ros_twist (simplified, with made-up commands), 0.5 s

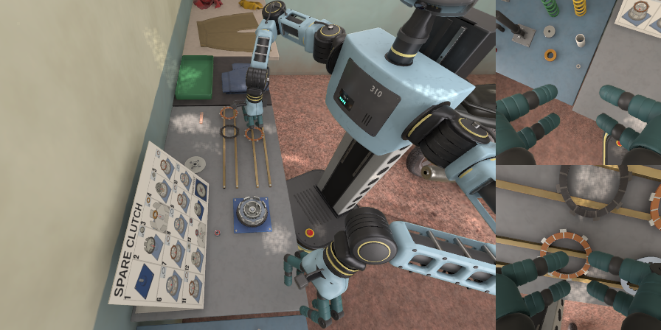R 320 -279 754, 4 0 -100, -16 -99 0, 18, tips 19 -17 109, 19 17 109, -19 17 109, -19 -16 109. L 512 348 894, 45 12 -89, 1 -99 -12, 41, tips 19 28 113, 19 -28 113, -19 -28 113, -19 28 113. Base. Camera 653 348 1450, -27 -52 -81, -91 42 4

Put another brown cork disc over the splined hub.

right_twist: {linear: {x: -0.012, y: -0.012, z: -0.006}, angular: {x: 0.01, y: 0.04, z: 0.02}}
right_gripper: {position: 0.018}
right_thumb: {thumb_x: 0.000, thumb_y: 0.000, thumb_z: 0.000}
right_index: {index_x: 0.000, index_y: 0.000, index_z: 0.000}
right_middle: {middle_x: 0.000, middle_y: 0.000, middle_z: 0.000}
right_ring: {ring_x: 0.000, ring_y: 0.000, ring_z: 0.000}
left_twist: {linear: {x: 0.000, y: 0.000, z: 0.000}, angular: {x: 0.00, y: 0.00, z: 0.00}}
left_gripper: {position: 0.041}
left_thumb: {thumb_x: 0.000, thumb_y: 0.000, thumb_z: 0.000}
left_index: {index_x: 0.000, index_y: 0.000, index_z: 0.000}
left_middle: {middle_x: 0.000, middle_y: 0.000, middle_z: 0.000}
left_ring: {ring_x: 0.000, ring_y: 0.000, ring_z: 0.000}
cmd_vel: {linear: {x: 0.000, y: 0.000}, angular: {z: 0.000}}
